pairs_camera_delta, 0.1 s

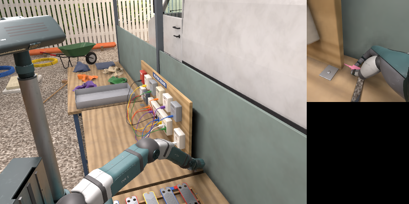R 237 385 1452, -12 58 81, 96 -15 24, 4, tips 16 33 124, 16 59 125, 6 44 70. Base. Camera 964, -4 -91 -40

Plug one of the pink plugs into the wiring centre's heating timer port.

position x=-3 y=-14 z=-13 rotation rx=+0.0 ry=+0.0 rz=-0.1 grip=-4 thumb thumb_x=+0 thumb_y=+9 thumb_z=-3 index index_x=+1 index_y=-8 index_z=-3 middle middle_x=+0 middle_y=+0 middle_z=-2 | base forward=+0 left=+0 turn_left=+0.0
